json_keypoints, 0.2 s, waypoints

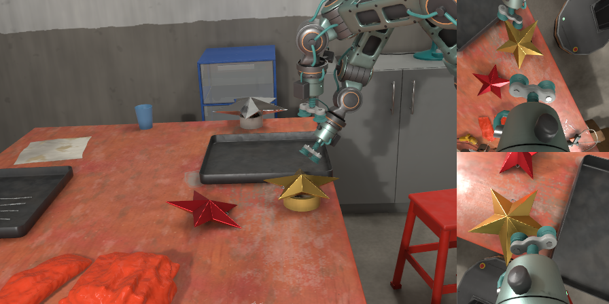R 527 -188 106, 57 22 -79, 52 -84 15, 40. L 529 -27 274, 0 -11 -99, -70 71 -8, 40. Camera 613 1114 639, 10 -93 -36, -99 -8 -7
{"right": {"points": [458.8, -214.0, 200.5, 511.8, -162.4, 101.3, 543.2, -212.8, 110.1]}, "left": {"points": [528.8, -13.7, 393.4, 507.5, -6.1, 271.8, 549.5, -48.6, 276.6]}}

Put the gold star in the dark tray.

{"right": {"points": [464.2, -213.2, 192.6, 527.6, -178.5, 96.4, 538.1, -195.3, 99.3]}, "left": {"points": [528.9, -14.0, 393.9, 507.6, -6.4, 272.2, 549.6, -48.9, 277.0]}}
